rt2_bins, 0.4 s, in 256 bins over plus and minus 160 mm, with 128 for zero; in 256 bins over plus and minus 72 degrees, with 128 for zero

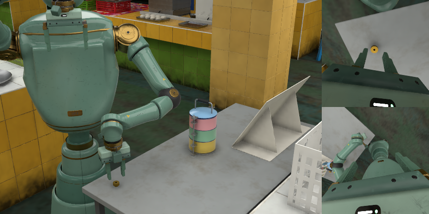R 348 9 1328, 0 0 -100, 0 -100 0, 110. L 387 138 830, -1 2 -100, -22 97 2, 44. Base. Camera 1684 70 1661, -90 17 -40, 19 98 -1

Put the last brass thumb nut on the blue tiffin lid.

0 128 128 128 128 128 128 0 128 128 127 128 128 128 154 128 128 128
